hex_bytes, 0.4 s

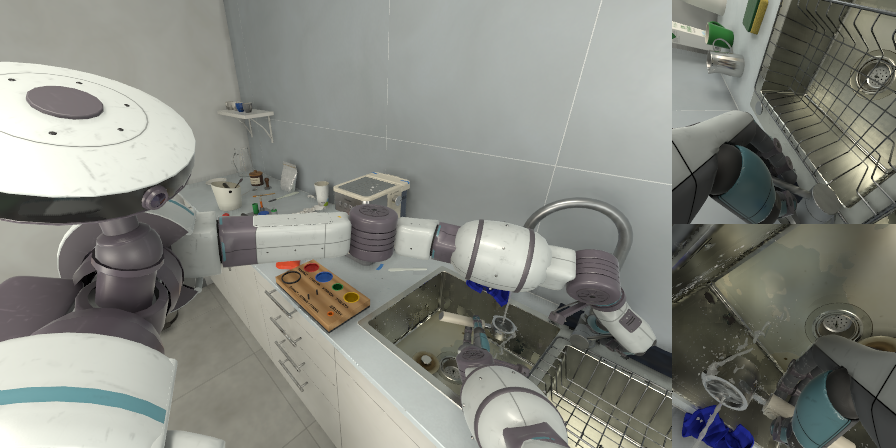R 387 715 691, 33 -18 93, 0 98 19, 16, tips 22 41 152, 34 78 155, 9 78 154. L 608 594 529, 30 73 61, -67 -30 68, 8, tips 21 -43 153, 34 -72 155, 9 -72 155. Base. Camera 696, -2 45 89, 100 5 0

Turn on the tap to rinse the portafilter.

800800800800800800FDA8008008008008008008008008007DE8C27F099A8306BEF068008008008008008008008008008017FC7FF
